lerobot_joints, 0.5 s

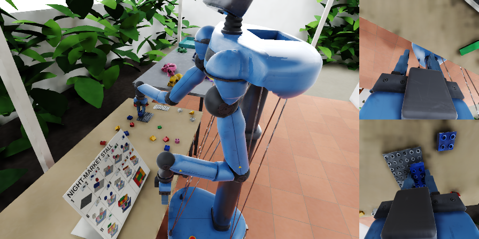R joints 41 30 63 0 -93 -113, 482 -565 41, 0 0 -100, 95 -31 0, 30. L joints 4 -27 136 0 -109 -4, 261 229 86, 0 0 -100, 0 -100 0, 50. Torso joints 656. Base. Camera 244 821 898, -4 -83 -55, -100 1 5
{"right_j1.pos": 41.0, "right_j2.pos": 29.9, "right_j3.pos": 63.2, "right_j4.pos": 0.1, "right_j5.pos": -93.0, "right_j6.pos": -113.0, "right_grip.pos": 32, "left_j1.pos": 4.2, "left_j2.pos": -26.8, "left_j3.pos": 136.2, "left_j4.pos": -0.2, "left_j5.pos": -109.4, "left_j6.pos": -4.4, "left_grip.pos": 53, "t1.pos": 656.0, "forward.pos": 0.0, "left.pos": 0.0, "turn_left.pos": 0.0}

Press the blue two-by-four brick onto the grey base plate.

{"right_j1.pos": 41.2, "right_j2.pos": 30.9, "right_j3.pos": 57.2, "right_j4.pos": 0.2, "right_j5.pos": -88.1, "right_j6.pos": -113.2, "right_grip.pos": 0, "left_j1.pos": 3.7, "left_j2.pos": -26.6, "left_j3.pos": 136.0, "left_j4.pos": -0.3, "left_j5.pos": -109.5, "left_j6.pos": -3.9, "left_grip.pos": 53, "t1.pos": 656.0, "forward.pos": 0.0, "left.pos": 0.1, "turn_left.pos": 0.0}
